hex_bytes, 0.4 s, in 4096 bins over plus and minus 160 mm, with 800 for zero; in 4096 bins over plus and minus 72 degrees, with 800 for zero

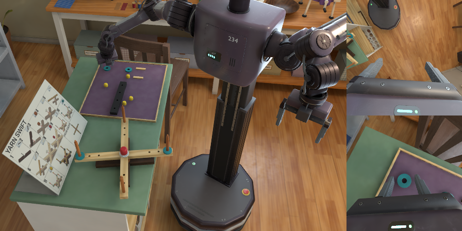R -370 1225 1574, -18 89 42, 92 0 40, 52. L 379 755 670, 0 100 0, 83 0 -56, 110. Base. Camera 2084, 1 72 69, 100 -1 0

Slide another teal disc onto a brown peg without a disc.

7B580488A800800800862800804801800800800000800800800
